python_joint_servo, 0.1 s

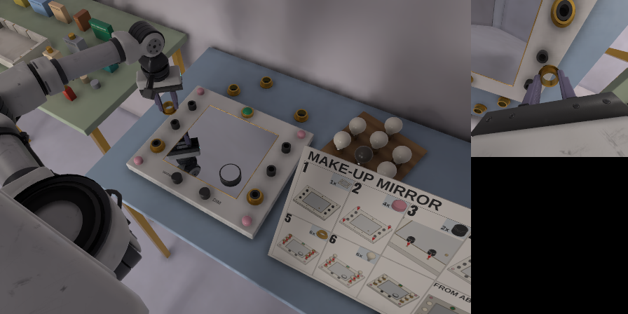R joints -84 93 97 102 89 82 121, 665 276 94, 0 0 -100, -65 76 0, 33. Torso joints 671. Base. Camera 243 -260 787, 44 33 -83, 53 -85 -6
arm.servo_j([-1.458, 1.624, 1.699, 1.782, 1.550, 1.434, 2.119])
arm.gripper.move(0.033)
torso.move(0.671)
base.move(0.000, 0.000, 0.000)

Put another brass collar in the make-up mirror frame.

arm.servo_j([-1.459, 1.624, 1.701, 1.790, 1.552, 1.433, 2.113])
arm.gripper.move(0.000)
